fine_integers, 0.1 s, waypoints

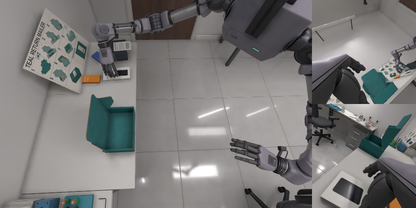R 512 -524 865, -12 13 -98, 67 74 1, 96, tips 15 -12 123, 26 106 124, 5 106 125, -16 106 122, -39 100 104. L 499 249 1013, 28 -77 -58, -20 54 -82, 96, tips 15 12 123, 25 -101 126, 5 -106 125, -16 -106 121, -40 -101 104. Base. Camera 809 46 1667, -32 -25 -91, -67 74 3
51225,-52438,86550,-10770,-27757,-1073,9600,1483,-1200,12302,2597,10589,12427,500,10636,12548,-1612,10644,12190,-3938,10048,10403,49869,24874,101261,-4644,26175,-13586,9600,1542,1208,12303,2544,-10083,12587,500,-10616,12540,-1613,-10636,12129,-3950,-10102,10375,0,0,0

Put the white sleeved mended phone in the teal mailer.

51336,-52515,86574,-10798,-27808,-955,9600,1489,-1219,12332,2627,10588,12444,500,10587,12538,-1568,10597,12176,-3965,10254,10354,49939,24760,101344,-4599,26163,-13524,9600,1550,1231,12334,2572,-10530,12415,500,-10583,12568,-1566,-10661,12123,-3914,-10137,10340,-10,-44,-3
